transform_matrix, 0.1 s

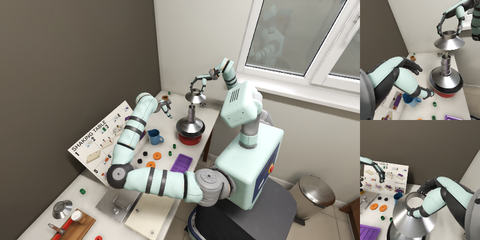R 460 -152 368, -4 62 -78, 100 8 1, 46, tips 12 8 105, 17 66 105, 3 67 105. L 468 52 330, -31 -41 -86, -80 60 1, 53, tips 13 -6 105, 18 -72 106, 3 -72 106. Base. Camera -19 501 898, 49 -54 -69, -73 -68 0
right matrix: -0.073 0.997 -0.041 0.460 0.777 0.083 0.623 -0.152 0.625 0.013 -0.781 0.368; gripper: 0.046; thumb: 0.012 0.008 0.105; index: 0.017 0.066 0.105; middle: 0.003 0.067 0.105
left matrix: -0.508 -0.803 -0.312 0.468 -0.689 0.596 -0.412 0.052 0.517 0.006 -0.856 0.330; gripper: 0.053; thumb: 0.013 -0.006 0.105; index: 0.018 -0.072 0.106; middle: 0.003 -0.072 0.106
base: 0.000 0.000 0.000

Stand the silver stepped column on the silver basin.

right matrix: -0.109 0.992 -0.065 0.457 0.770 0.126 0.626 -0.128 0.629 0.019 -0.777 0.352; gripper: 0.031; thumb: 0.014 0.034 0.101; index: 0.017 0.049 0.102; middle: 0.003 0.057 0.103
left matrix: -0.508 -0.803 -0.311 0.468 -0.689 0.596 -0.412 0.052 0.517 0.005 -0.856 0.331
